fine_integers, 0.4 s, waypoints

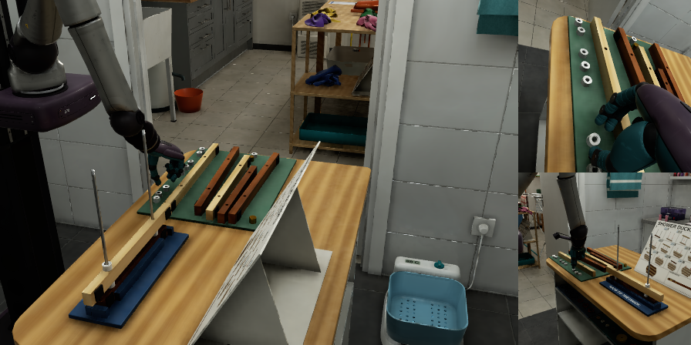R 404 1 46, -10 5 -99, 50 87 0, 27, tips 15 26 124, 24 67 125, 6 67 125, -10 40 66, -22 39 60. Base. Camera 1011 -1160 689, -26 86 -44, 96 28 0
40353,111,4552,-7787,-29288,-389,2664,1463,2568,12409,2367,6725,12518,614,6739,12479,-992,3995,6566,-2159,3914,5970,0,0,0

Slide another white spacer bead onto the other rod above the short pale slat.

40467,105,2404,-7766,-29269,-514,2668,1474,2573,12420,2365,6730,12517,612,6797,12506,-994,3999,6582,-2116,3925,5918,-3,12,0
